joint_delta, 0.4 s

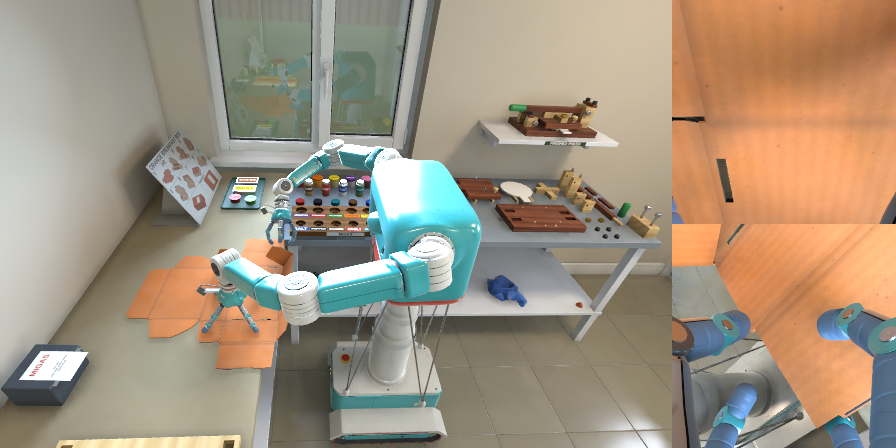R joints 54 65 -65 99 -59 47 -67, 452 -185 21, 0 74 -67, -1 -67 -74, 55, tips 0 -34 123, 34 0 123, 0 34 123, -34 0 123. L joints 81 30 -81 62 -92 77 3, 567 145 -12, 0 0 -100, 71 -71 0, 126, tips 0 105 99, 105 0 99, 0 -105 99, -105 0 99. Torso joints 363. Base. Camera 331 896 877, -7 -81 -58, -100 4 5

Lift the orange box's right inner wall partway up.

R590518495547511512598500t500500500i500500500m500500500r500500500 L492485497471510508478500t500499500i499500500m500498497r499500498 T499 B500500500
